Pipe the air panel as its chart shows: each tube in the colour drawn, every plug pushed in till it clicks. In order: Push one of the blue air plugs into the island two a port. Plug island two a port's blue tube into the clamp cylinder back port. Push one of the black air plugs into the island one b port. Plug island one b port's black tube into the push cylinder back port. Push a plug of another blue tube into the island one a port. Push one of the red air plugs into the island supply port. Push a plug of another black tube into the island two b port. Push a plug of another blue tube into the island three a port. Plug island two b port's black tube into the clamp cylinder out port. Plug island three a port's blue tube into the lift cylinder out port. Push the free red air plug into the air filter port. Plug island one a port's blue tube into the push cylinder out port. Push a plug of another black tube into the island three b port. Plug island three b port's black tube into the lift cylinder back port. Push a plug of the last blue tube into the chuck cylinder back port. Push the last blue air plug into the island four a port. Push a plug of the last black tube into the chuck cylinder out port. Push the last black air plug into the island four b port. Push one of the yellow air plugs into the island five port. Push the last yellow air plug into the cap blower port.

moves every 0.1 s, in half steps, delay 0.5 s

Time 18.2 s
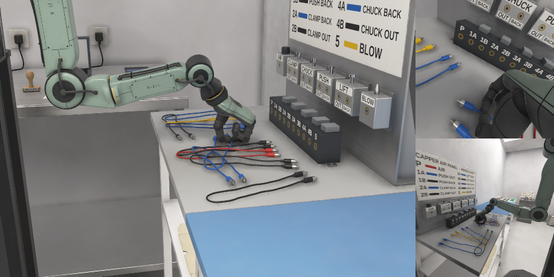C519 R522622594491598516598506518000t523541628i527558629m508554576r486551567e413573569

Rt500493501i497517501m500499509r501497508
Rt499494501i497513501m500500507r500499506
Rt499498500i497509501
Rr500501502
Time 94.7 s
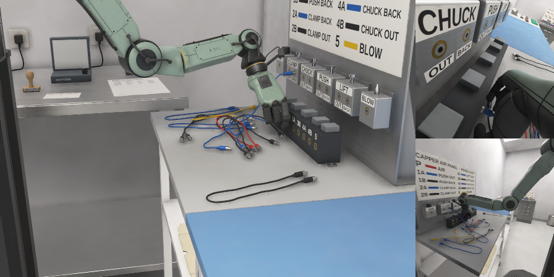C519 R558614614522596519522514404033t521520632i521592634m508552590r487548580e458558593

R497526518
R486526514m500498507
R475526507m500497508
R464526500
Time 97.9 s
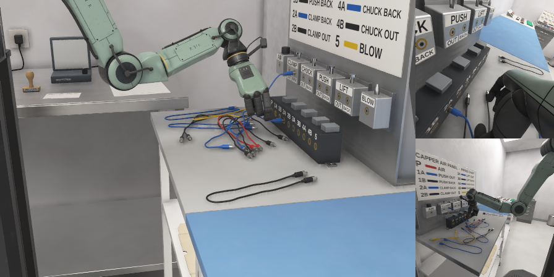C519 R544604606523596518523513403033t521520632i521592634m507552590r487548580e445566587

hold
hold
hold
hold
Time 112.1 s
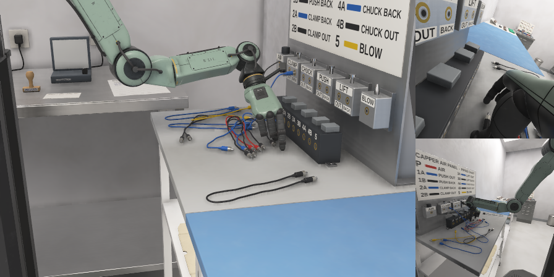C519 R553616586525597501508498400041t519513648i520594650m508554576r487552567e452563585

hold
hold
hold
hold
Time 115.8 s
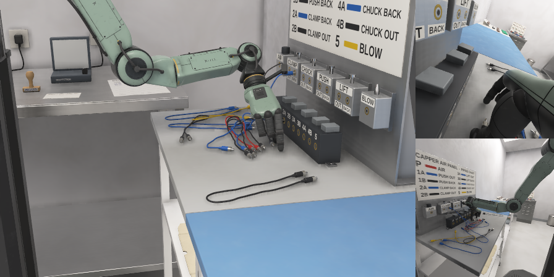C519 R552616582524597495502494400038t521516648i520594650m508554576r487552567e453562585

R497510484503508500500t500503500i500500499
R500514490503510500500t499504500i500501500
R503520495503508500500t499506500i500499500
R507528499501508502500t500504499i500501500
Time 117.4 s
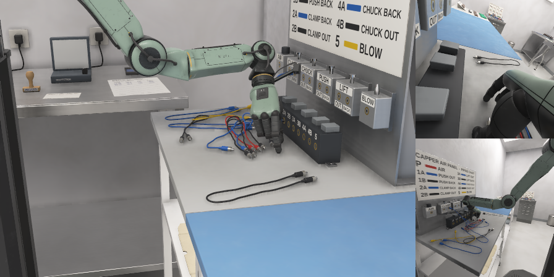C519 R553617582525597494471501404036t518521647i523598650m508554576r487552567e463557588

R488546517516532497500
R491546518517530496500
R491546515516522497500i495495500
hold
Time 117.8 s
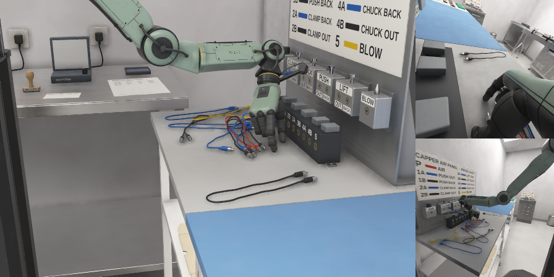C519 R552617584522597489450502414037t520520648i525599650m508554576r487552567e471550591

hold
Rt500500499
R504504502500500500500
hold
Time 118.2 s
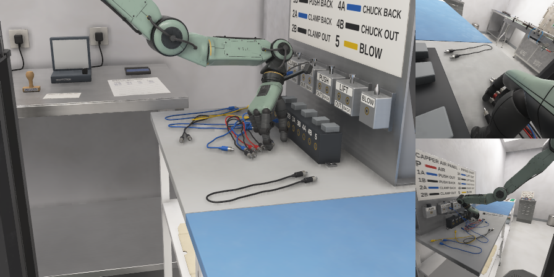C519 R551616586522597486433504426037t520520648i525598649m508554576r487552567e477544593

R508506501
hold
hold
R502506499
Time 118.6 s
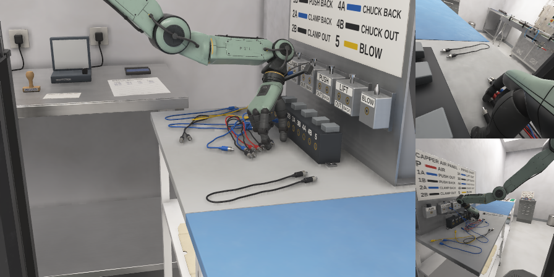C519 R550616587520597486432503427036t520520648i524595649m508554576r487552567e479543593

hold
hold
hold
hold
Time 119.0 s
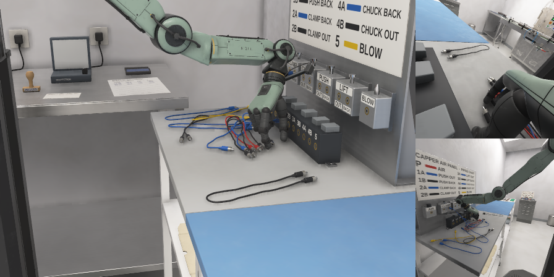C519 R551616587520597485432503427035t520520647i520593649m508554576r487552567e479543594

hold
hold
hold
hold
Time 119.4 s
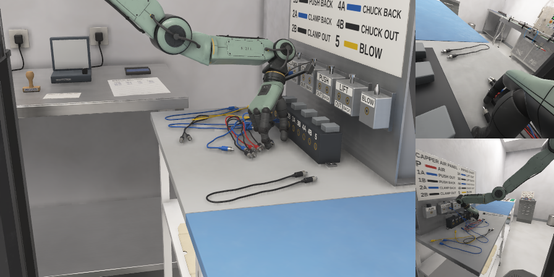C519 R551616587520597485431503427035t520520647i520594649m508554576r487552567e479543593

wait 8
R500500500504500492500t498500500
R496494498506500482500t500498501i500501500m500500503r500499502
R493486498506500479500t500494498i500504494m500499514r500496513
R490480498506500482500t501498491i500500488
R492478499506500485500t502504484i502496484
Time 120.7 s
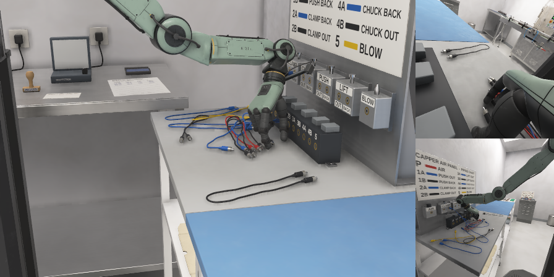C519 R551616587520597485431503427035t520520647i520593649m508554576r487552567e479543593

R493480498504500486500t502506484i502493487
R493482498505500483500t502508490i502492493
R492484499505500483500t500508496i501491498
R491486502504502486500t500510499i501494500
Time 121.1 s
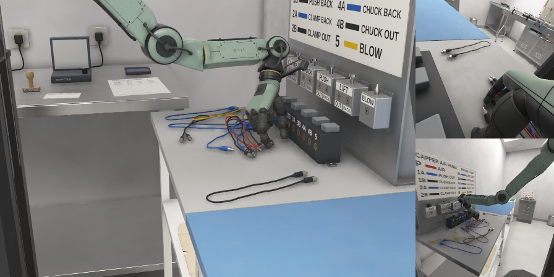C519 R551615587529595489432512428037t520518647i520594648m508553580r487550571e471550591

R491490505505504493500i501495500
R492496509505504496500i500495500
R493500513505506493500t500500499i500496500
R490504516507506492500t500500499
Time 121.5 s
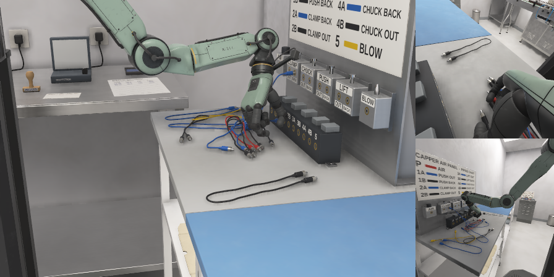C519 R550610587540591493434523428028t522523630i522588631m508553590r487548580e463557588

R490502516508508491500t500502500
R488502514508508491500t500502500
R490504516505506493500t500501500i500497499m500500499r500500499
R491504518502506496500i500499500m499500500
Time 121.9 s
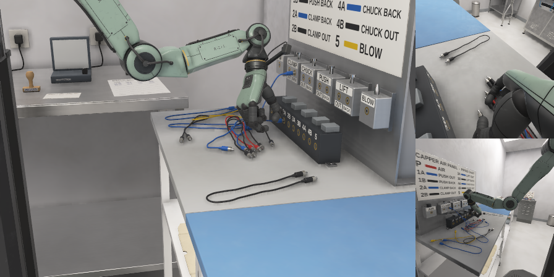C519 R548607588547588495435531431014t522533629i523580631m508553590r487548580e459559586

R491504518502508496500t500501501
R490504516500506497500t500501500i500501500m500500501
R491502515499504498500r500500501
R495500509499504498500t500501500
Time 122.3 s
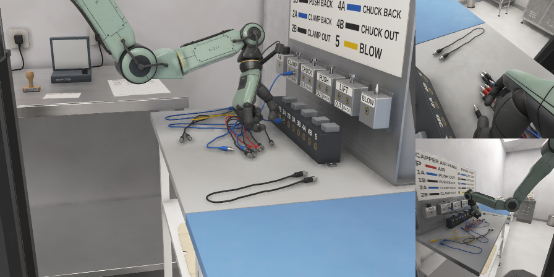C519 R546608591552585497433539437012t522534629i523578631m508553590r487548580e455561586

R498500504
hold
hold
R503490482499476506500
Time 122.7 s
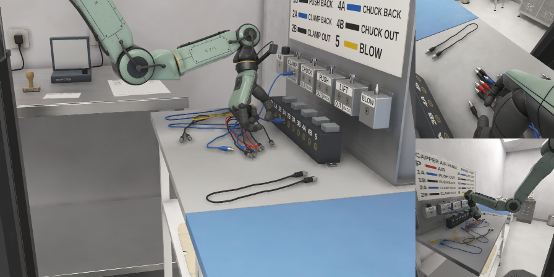C519 R544608595555583495431542440011t522535629i523576631m508553589r487548579e453562587

R508480468499452511500
R508482468497442513500
R507488474497436513500
R506494482494432515500
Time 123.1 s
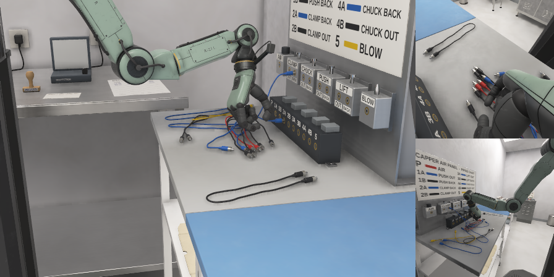C519 R543609596555583494431542441010t522536629i524577631m508553590r487548580e453562588

R508496488490432513500
R507498489489430512500
R505498491488430510500
R505498491486428508500
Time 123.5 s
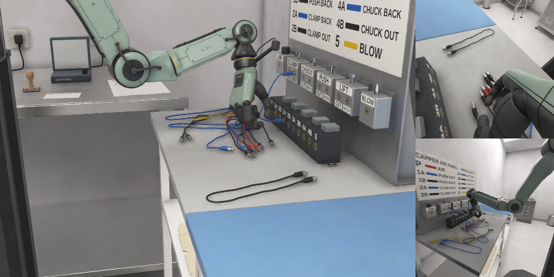C519 R544606592549587509448537423010t522536629i524577631m508553590r487548580e450564584

R505500491485428507500
R507500492484426503500
R506500495483426501500
R503498495483428498500
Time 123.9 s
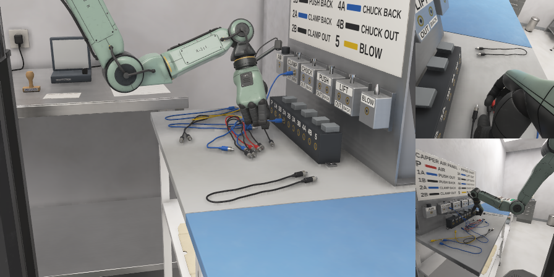C519 R545605589530592525491528405010t522536629i524577631m508553590r487548580e447566580

R502498493485430497500
R502502493485430494500
R504502492487432493500
R504506486488438492500
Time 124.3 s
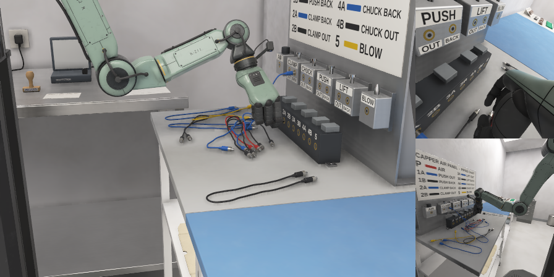C519 R546605587510596525543519412010t522536629i524577631m508553590r487548580e442568577

R505512481491446492500
R504520486495464494500
R505520493497482497500
R502514499499492498500
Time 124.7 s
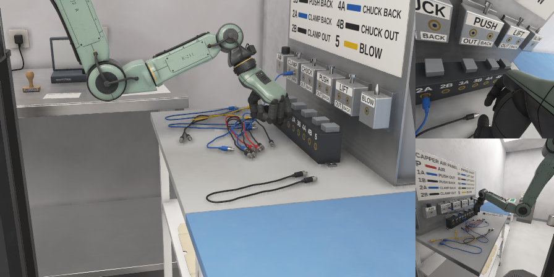C519 R546605586501599516584508446010t522536629i524577631m508553590r487548580e437570574

hold
hold
R500502500
R502512509500498500500
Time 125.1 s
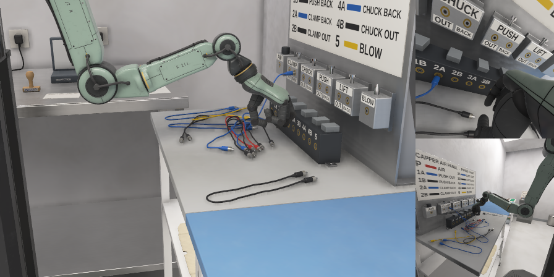C519 R547607582501600509598501482010t522536629i524577631m508553590r487548580e433571571

R504524520502496499500
R504532527502494499500
R503536529500494500500
R503534523500496500500
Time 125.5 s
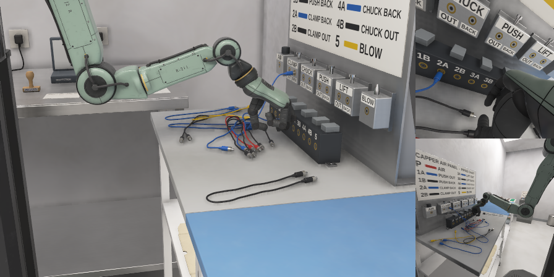C519 R548609582501600508599500486010t522536629i524577631m508553590r487548580e432571571

R503530513
R501524504502498499500
R500520500
R499512498500500500500
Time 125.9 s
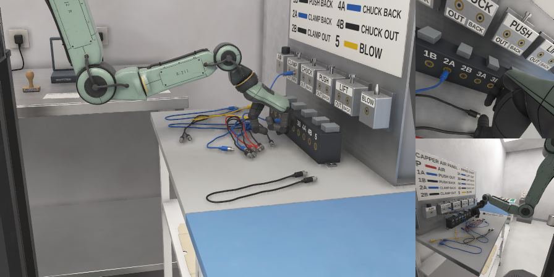C519 R548614586501600509599500488010t522536629i524577631m508553590r487548580e432571571

hold
hold
hold
hold
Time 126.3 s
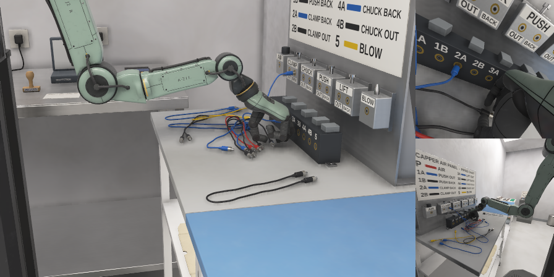C519 R549620589501600509600500491010t522536629i524577631m508553590r487548580e432571572

Rt500499500
hold
hold
hold
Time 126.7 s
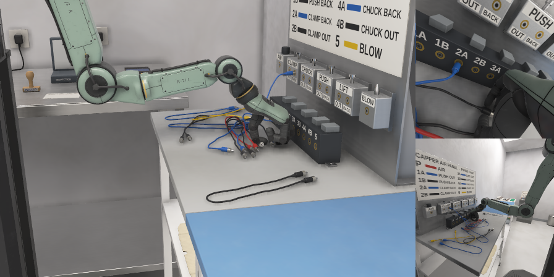C519 R549622589501600509600500491010t522536629i524577630m508553590r487548580e432571572

hold
hold
hold
Ri499501500
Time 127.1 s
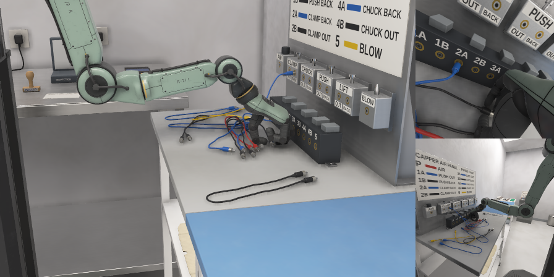C519 R549622589501600509600500491010t522536629i524577630m508553590r487548580e432571572

hold
hold
hold
hold
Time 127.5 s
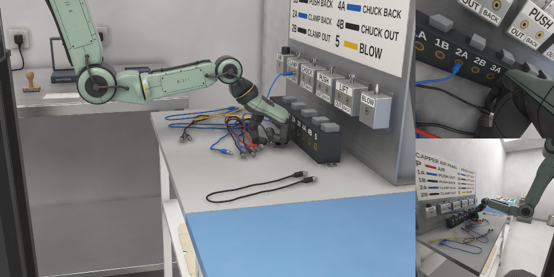C519 R549622589501600509600500491010t522536628i524577630m508553590r487548580e432571572

Ri500500501
hold
R500502500t501500501
Rt500501500i500498500
